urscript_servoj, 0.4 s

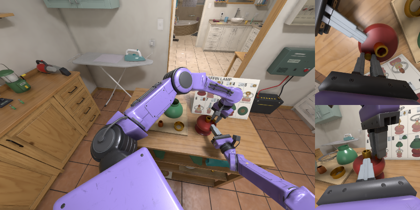R joints 92 -9 32 66 127 -53 22, 582 188 110, 40 91 -8, 91 -40 0, 0. L joints 109 16 36 59 -24 -75 44, 637 215 119, 0 0 -100, -1 100 0, 20. Torso joints 830. Base. Head 57 46. Camera 94 67 688, 38 58 -72, 83 -55 0
servoj([1.6015, -0.1650, 0.5646, 1.1456, 2.2198, -0.9257, 0.3851]) # right
rq_move(255) # right
servoj([1.9094, 0.2863, 0.6265, 1.0312, -0.4114, -1.3144, 0.7676]) # left
rq_move(201) # left
set_torso([0.830])
set_base([0.000, 0.000, 0.0000])
set_head([0.9881, 0.8007])

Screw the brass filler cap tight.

servoj([1.5996, -0.1674, 0.5609, 1.1419, 2.2170, -0.9205, 0.3883]) # right
rq_move(254) # right
servoj([1.8301, 0.3677, 0.8320, 1.0363, -0.5926, -1.4028, -0.1741]) # left
rq_move(254) # left
set_base([0.000, 0.000, -0.0003])
